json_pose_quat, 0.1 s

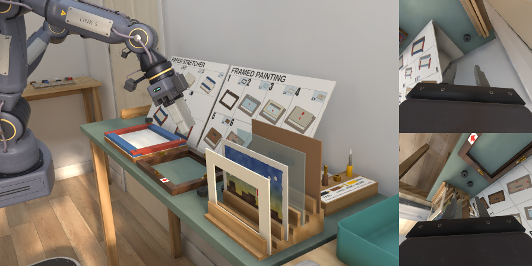R 415 -577 184, 29 -31 -91, 73 69 0, 42. L 703 190 179, 32 -27 -91, 64 76 0, 42. Base. Camera -2 -1338 440, 48 82 -31, 85 -52 -5
{"right": {"position": [0.415, -0.577, 0.184], "rotation": [0.199, 0.386, 0.897, -0.086], "gripper": 0.042}, "left": {"position": [0.703, 0.190, 0.179], "rotation": [0.202, 0.335, 0.917, -0.075], "gripper": 0.042}, "base": [0.000, 0.000, 0.000]}

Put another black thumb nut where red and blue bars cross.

{"left": {"position": [0.702, 0.191, 0.147], "rotation": [0.208, 0.335, 0.916, -0.076]}}
